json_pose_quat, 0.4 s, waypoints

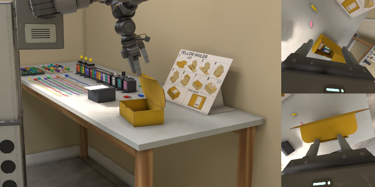R 455 23 230, 26 5 -97, 16 -99 0, 59. L 504 204 232, 31 -33 -89, 52 -72 45, 96. Base. Camera 116 -1924 595, 18 96 -23, 98 -18 1
{"right": {"position": [0.455, 0.023, 0.230], "rotation": [0.013, -0.988, -0.081, -0.131], "gripper": 0.059}, "left": {"position": [0.504, 0.204, 0.232], "rotation": [0.211, 0.923, 0.306, 0.098], "gripper": 0.096}, "base": [0.000, 0.000, 0.000]}

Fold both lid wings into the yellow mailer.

{"right": {"position": [0.460, 0.023, 0.179], "rotation": [0.013, -0.988, -0.083, -0.129], "gripper": 0.060}, "base": [0.000, 0.000, 0.001]}
